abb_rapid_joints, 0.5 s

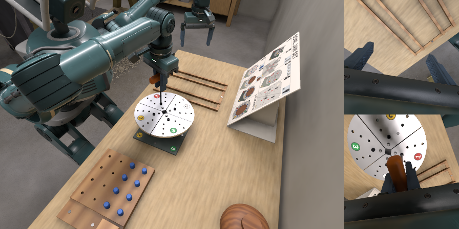R joints 127 11 -96 92 -54 90 12, 370 25 198, 0 0 -100, -92 38 0, 17. L joints 149 65 -125 105 -63 104 158, 381 349 203, 0 1 -100, -84 -54 -1, 106. Torso joints 256. Base. Camera 592 -429 617, -24 62 -75, 91 41 5
T_ROB_R: MoveAbsJ [126.7,10.9,-96.1,92.3,-54.2,89.9,11.9], vmax, fine, tool0;
T_ROB_R: g_MoveTo 17.1;
T_ROB_L: MoveAbsJ [149.0,64.8,-124.8,104.9,-63.5,103.9,158.3], vmax, fine, tool0;
T_ROB_L: g_MoveTo 106.2;
Set_torso [255.8];
Set_base [0.0,0.0,0.0];

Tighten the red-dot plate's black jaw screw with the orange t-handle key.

T_ROB_R: MoveAbsJ [119.1,11.0,-87.8,92.1,-61.2,96.1,-47.3], vmax, fine, tool0;
T_ROB_R: g_MoveTo 0.0;
T_ROB_L: MoveAbsJ [149.0,64.9,-124.9,105.1,-63.6,103.8,158.4], vmax, fine, tool0;
Set_torso [257.5];
Set_base [-0.1,0.0,0.0];
